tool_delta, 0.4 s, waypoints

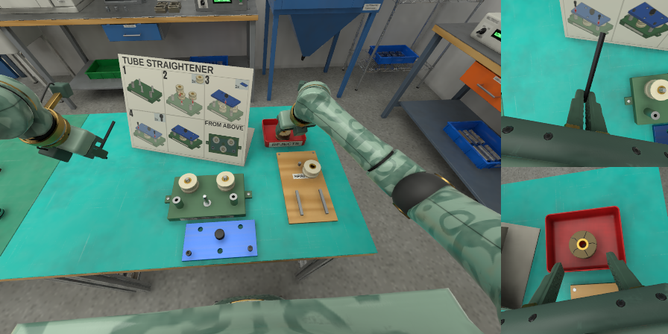R 130 474 501, -8 87 48, 98 -1 19, 67. L -372 376 315, -3 93 37, 96 14 -26, 5. Base. Head -4 54. Camera 554, 0 81 59, 100 0 0

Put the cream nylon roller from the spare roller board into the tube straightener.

R405526445501499499500 L500500499500500500495 B500500500
